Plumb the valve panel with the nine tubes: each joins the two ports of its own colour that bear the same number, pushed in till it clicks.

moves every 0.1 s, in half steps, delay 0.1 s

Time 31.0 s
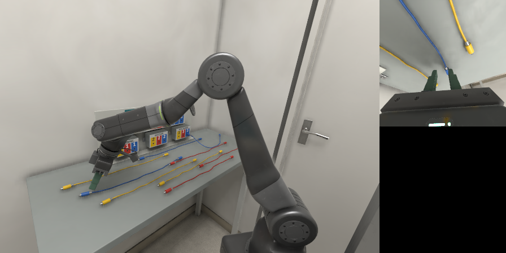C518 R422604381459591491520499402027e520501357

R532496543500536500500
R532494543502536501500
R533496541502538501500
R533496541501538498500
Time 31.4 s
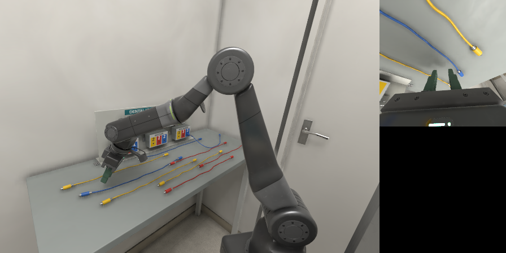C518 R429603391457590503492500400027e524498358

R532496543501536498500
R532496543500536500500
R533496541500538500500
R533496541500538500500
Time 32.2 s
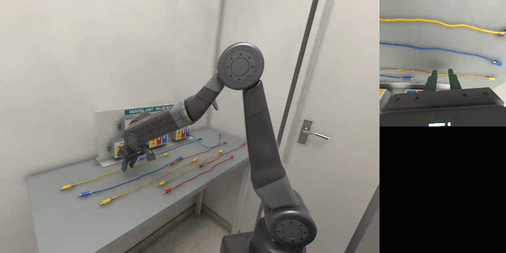C518 R443602409466591525440499420027e530496360

R533496541502538501500
R533496541503536500500
R533496541500536500500
R532496543500538500500
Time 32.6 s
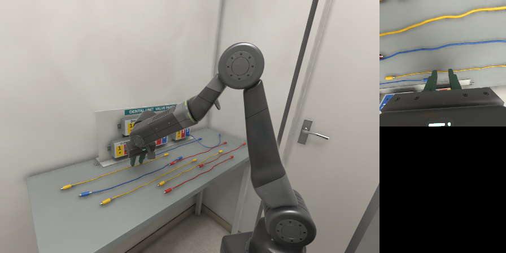C518 R450601418474591533420500440027e530495362

R533496541500538500500
R533496541500536500500
R532496543500536500500
R532496543500536500500
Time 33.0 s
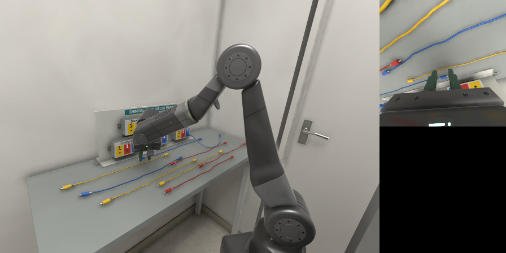C518 R457601428485591539406499465027e530496364

R532496543501536498500
R533496541501538498500
R533496541500538500500
R533494541502536501500
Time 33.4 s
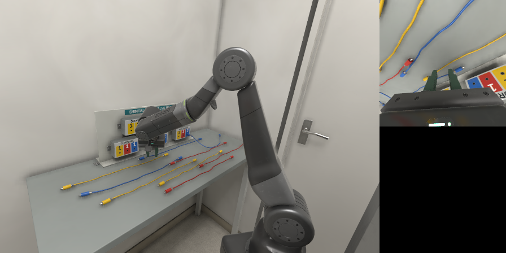C518 R464600437497591542400500492027e529498368

R533496541500536500500
R532496540500536500500
R532496540500536500500
R532496540501536498500
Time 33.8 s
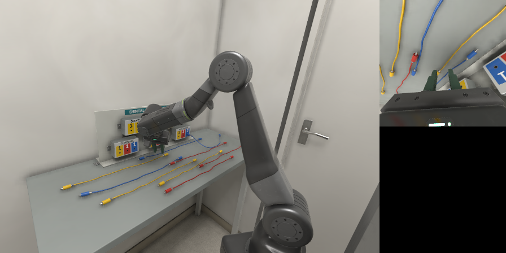C518 R470600446508591541402500520027e527499373

R529504537501530498500
R524510533500522500500
R516514521500514500500
R509514511
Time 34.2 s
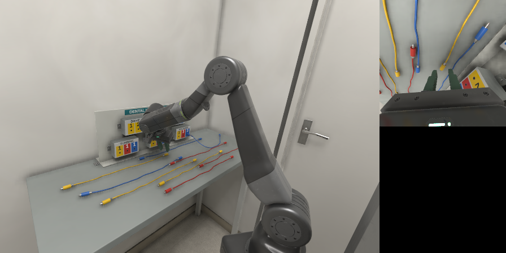C518 R475602453516591539407500537027e525502378

R505506504
R504500501502500501500
hold
hold
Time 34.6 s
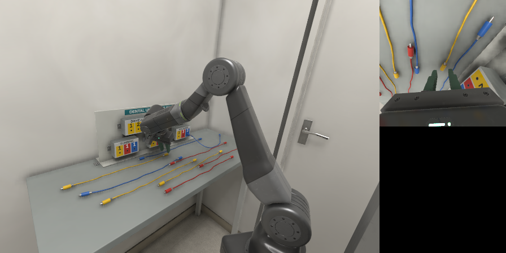C518 R476603454516591539407500538027e525502378

R500508500
R502520504
R504528508
R505528510
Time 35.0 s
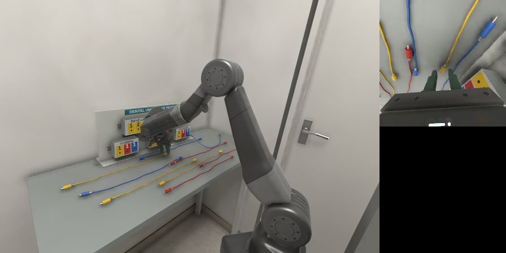C518 R476607455516591539407500538027e523504380

R506522508
R506514505
R503506503
hold
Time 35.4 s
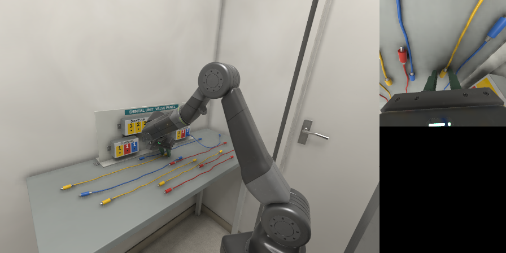C518 R476610456516591539407500538028e522505381

hold
R501500498500500500472
hold
hold
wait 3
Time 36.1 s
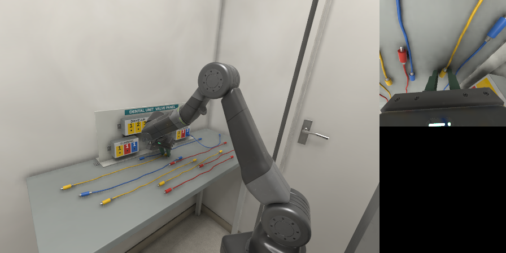C518 R476610456516591539407500538012e522505381

hold
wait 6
R500494497
R498486493
R492470485500494500500
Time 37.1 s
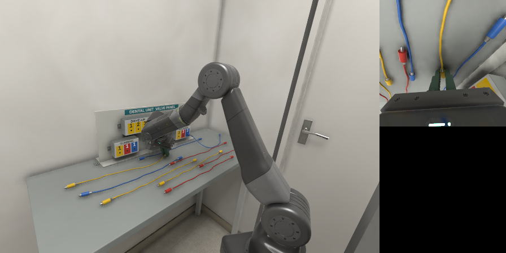C518 R476609456516591539407500538011e522505381

R482458477500486500500
R472462471500478500500
R462472468500472500500
R459482465499466502500
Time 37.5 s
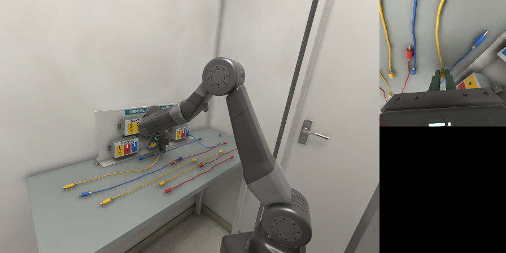C518 R470602450510591541403501523011e524502376

R456488465499464502500
R456492465500464500500
R456494465500464500500
R459492465500464500500
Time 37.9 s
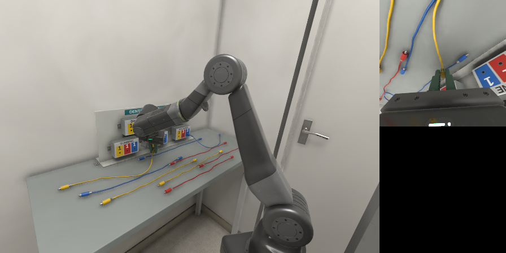C518 R459600443498591542400500495011e524501372

R459492465499464502500
R456492465500464503500
R456492465502464501500
R456492465500464500500
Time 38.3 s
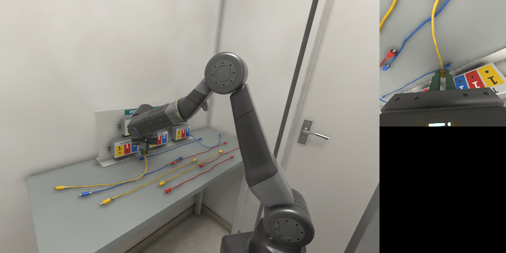C518 R450599435487591540405500468011e524500368

R456492465499464502500
R456492465500464500500
R457492467500464500500
R458494469500466500500
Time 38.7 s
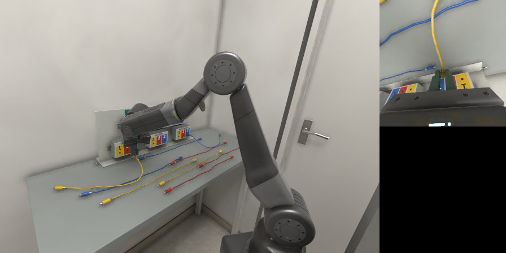C518 R439598428476591535417500444011e523500366

R461496475499470502500
R468502489499478502500
R473506501500486500500
R482508509
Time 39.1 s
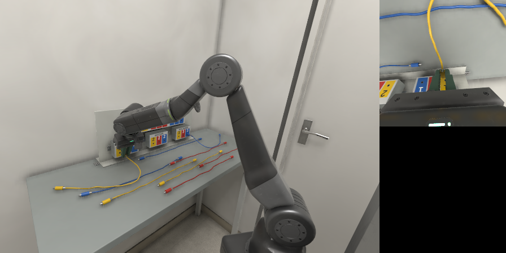C518 R431598425471591530429500430011e520502366

R491504508
R499502504
hold
hold
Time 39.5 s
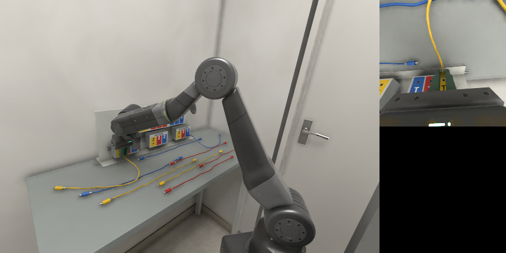C518 R430599426471591530429500430011e518503367

hold
R496498505
R489498509
R488498511
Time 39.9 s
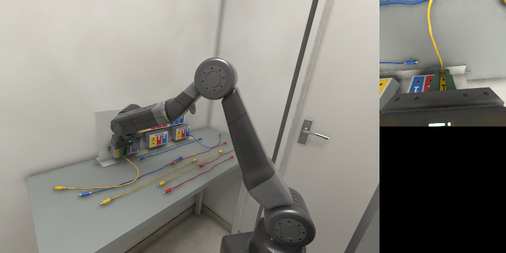C518 R429599427471591530429500430011e517504368

R491498511
R487498512502500501500
R482498519503500505500
R475498526506498508500
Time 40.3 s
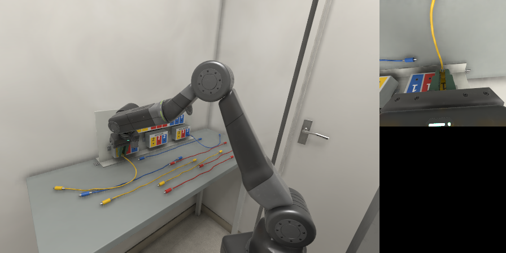C518 R428599429471591530428500430011e515506369

R469498531508498509500
R470498530508500509500
R476498522
R486498514505500507500
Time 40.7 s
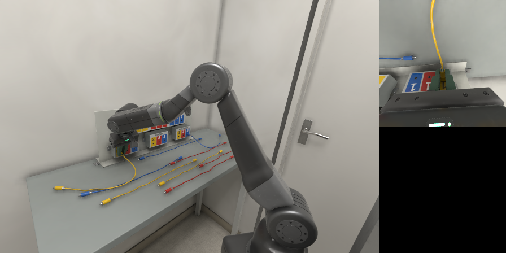C518 R427599430471591530429500430011e514507370

R493498505503500505500
R500498500502500504500
R503498497500500503500
R504498498
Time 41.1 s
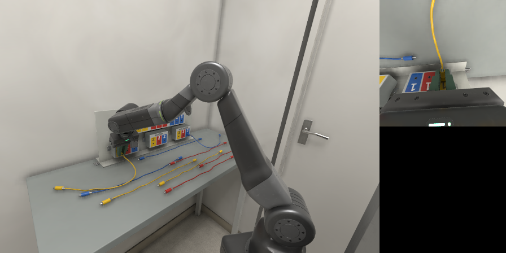C518 R427599430471591530429500430011e515506369

R504498498
hold
hold
R504498498500500500513
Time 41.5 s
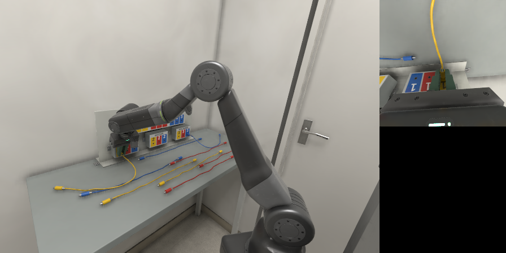C518 R427599430470591530429500430011e515505369

hold
hold
R504498495
hold
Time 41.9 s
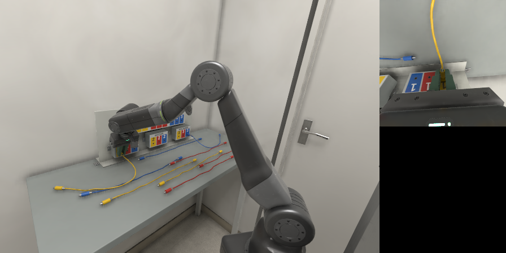C518 R427599430470591530429500430025e516505369

hold
R504494498
R505488497
R510478495500502500500
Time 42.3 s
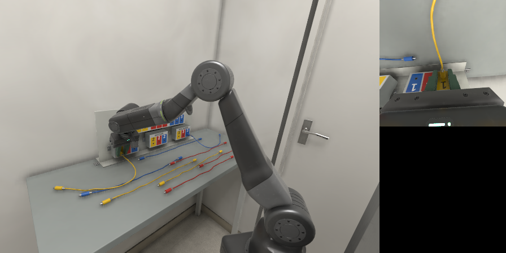C518 R427598429470591530429500430024e516505369

R518470494500504500500
R535474498500512500503
R556484505500522500500
R568496513500530500500
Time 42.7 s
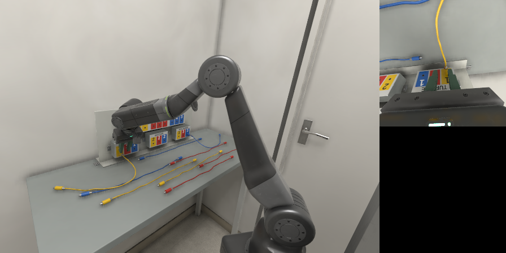C518 R434593429473591533423500437024e522501367

R575502516500534500500
R578506519500538500500
R580506520501538498500
R581506519501538498500
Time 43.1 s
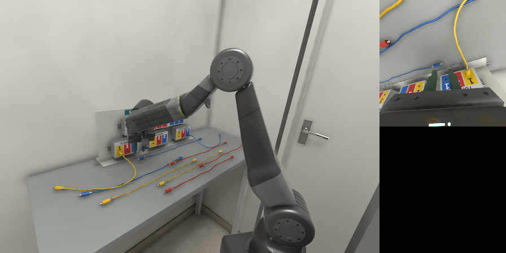C518 R451594433483591539408500460027e529497366

R581508519500538500500
R580508520500538500500
R578508519500536500500
R580506517500536500500
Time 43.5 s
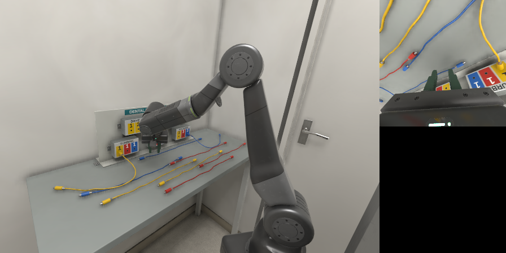C518 R468596437494591542401499488027e534495367

R581506519498538499500
R580508520498538499500
R578508519500536500500
R574510518501534498500
